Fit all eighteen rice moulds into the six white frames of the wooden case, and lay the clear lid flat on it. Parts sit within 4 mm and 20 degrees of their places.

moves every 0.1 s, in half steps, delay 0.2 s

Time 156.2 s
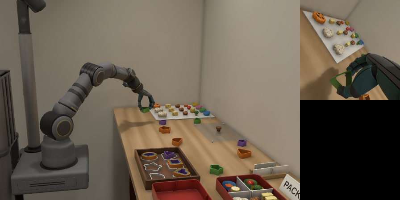C514 R497614668500600500592500538041t513512605i518565605m503564605e440555586

R517500422498544500500t500505500
R517498422498544500500t500505499
R517498422500544500500
R517498422500542500500
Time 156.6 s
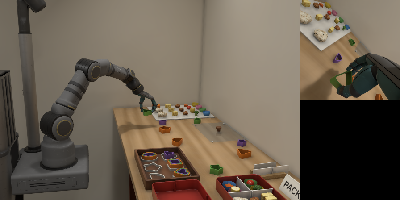C514 R500614652500600500600500508040t513512605i518565605m503564605e436549581

R519498422500542500500
R519498422498542500500
R517500422498542500500
R517500422500542500500
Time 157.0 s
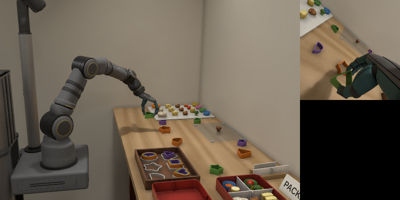C514 R503614640500600500599500485040t513512604i518565605m503564605e434546578

R517498422500544500500
R517498422500544500500
R517498424498542502500
R517500422500542502500
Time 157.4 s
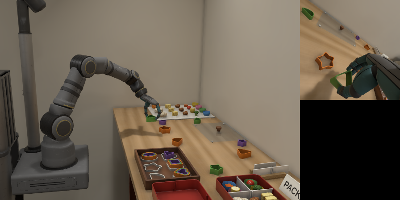C514 R506614624500600500589500455040t513512604i518565605m503564605e433544575

R517500422500542500500
R517500422500544500500
R517498424498544500500
R519498422498542500500
